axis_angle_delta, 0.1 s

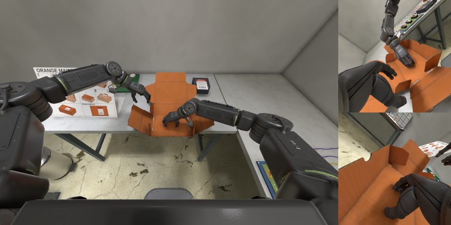R 489 -15 865, 1 0 -100, 9 100 0, 50, tips 13 11 104, 17 72 105, 3 75 105, -10 76 102, -23 77 91. L 567 152 998, -2 -3 -100, -1 100 -3, 52, tips 13 -8 104, 19 -73 106, 5 -72 105, -8 -34 56, -18 -33 50. Base. Head 0 52. Camera 128 1 1449, 62 0 -78, 0 -100 0

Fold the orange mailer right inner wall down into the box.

right position: 0.0 -0.3 -0.8; rotation: -0.24 0.95 -0.18 0.2; gripper: 5.8; thumb: 0.0 -0.6 0.0; index: 0.0 0.3 0.0; middle: 0.0 0.0 0.0; ring: 0.0 0.1 0.0; little: 0.0 0.2 -0.1
left position: 1.8 -1.9 -1.0; rotation: 0.91 -0.01 -0.42 1.8; gripper: 4.4; thumb: 0.0 -0.4 0.0; index: 0.0 0.4 0.0; middle: 0.0 0.5 0.0; ring: 0.0 0.1 0.1; little: 0.0 0.0 0.0
base: 0.0 0.0 0.0
